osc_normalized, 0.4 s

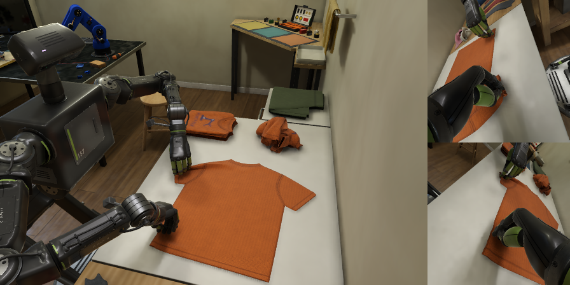R 386 -133 22, -1 0 -100, 7 100 0, 0, tips 14 59 117, 22 49 125, 3 49 125, -13 51 122, -29 53 110. L 330 156 17, -1 -1 -100, -38 93 -1, 0, tips 14 -53 119, 22 -57 126, 3 -55 125, -12 -49 122, -28 -51 109. Base. Camera 729 -707 776, -23 80 -56, 96 27 -2

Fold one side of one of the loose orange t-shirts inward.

[0.006, -0.036, 0.032, 0.060, -0.011, -0.001, 0.10, -0.009, -0.237, 0.045, -0.001, 0.190, 0.014, 0.004, 0.146, 0.011, 0.005, 0.114, -0.010, 0.011, 0.111, -0.010, 0.000, 0.000, 0.000, 0.000, 0.000, 0.000, 1.00, 0.000, 0.000, 0.000, 0.000, 0.000, 0.000, 0.000, 0.000, 0.000, 0.000, 0.000, 0.000, 0.000, 0.000, 0.000, 0.000, 0.000, 0.000]
